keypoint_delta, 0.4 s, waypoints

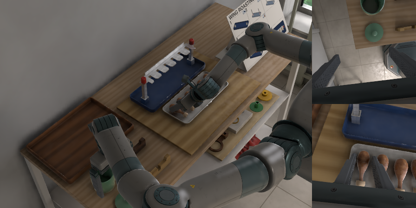R 47 1364 1298, -48 79 39, 63 0 78, 40. L -169 1173 788, 0 100 0, 66 0 75, 128. Base. Camera 1415, -2 72 69, 100 3 0

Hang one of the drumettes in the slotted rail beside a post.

R493514507497498499496499499 L500500500500500500500500500 B500500500
